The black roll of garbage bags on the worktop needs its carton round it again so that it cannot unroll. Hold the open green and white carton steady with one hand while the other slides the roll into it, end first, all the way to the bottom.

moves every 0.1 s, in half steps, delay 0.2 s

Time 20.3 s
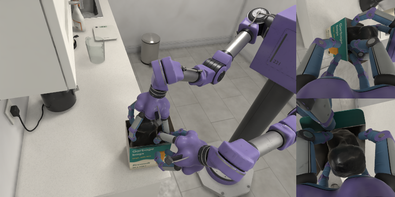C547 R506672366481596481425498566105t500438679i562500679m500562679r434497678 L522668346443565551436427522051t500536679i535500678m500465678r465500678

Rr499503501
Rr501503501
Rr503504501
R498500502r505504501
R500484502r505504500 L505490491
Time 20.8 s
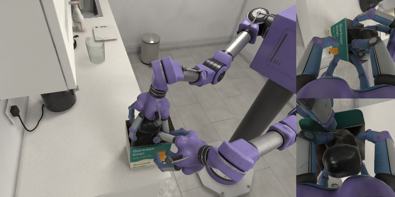C547 R506672367481596482425498566101t500440679i560500679m500560679r432498679 L523668346443565551436427522055t500537679i538500679m500462679r462500679

R501462504r505503500 L513474478
R505432507r504501500 L530460458
R509408507r503499500 L547456442
R509394505r502498500 L562466432
R506390503r502498500 L571480429
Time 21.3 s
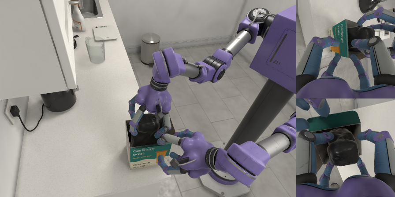C547 R506665368481596481425498566101t500440679i560500679m500560679r438502679 L526663341443565551436427522055t500537679i538500679m500462679r462500679

R502390502r501499500 L565490439
R500392502 L549494455
R500406502 L528496474
R500430500 L512498490
R500460500
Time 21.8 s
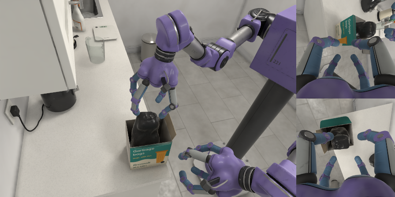C547 R507634369481596481425498566101t500440679i560500679m500560679r440500679 L542657324443565551436426522055t500537679i538500679m500462679r462500679

R500484500
hold
hold
hold
hold
